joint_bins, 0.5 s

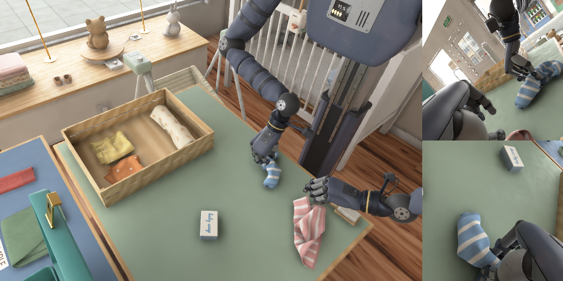R joints 22 24 -85 106 3 -84 89, 287 -23 831, -27 3 -96, 96 -7 -27, 2, tips 15 34 126, 21 50 126, 4 52 126, -12 47 121, -28 49 109. L joints 10 62 -69 97 2 29 28, 318 170 882, 22 -52 -83, -31 77 -56, 14, tips 15 -26 124, 15 -68 125, 6 -43 74, -10 -40 66, -21 -39 59. Torso joints 877. Base. Camera 872 329 1604, -46 -51 -72, -76 65 3

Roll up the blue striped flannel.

128 125 135 120 150 130 121 0 128 128 128 128 128 128 128 128 128 128 128 128 128 128 128 128 128 128 128 128 128 128 38 128 128 128 128 128 128 128 128 128 128 128 128 128 128 128 128 128 128 128
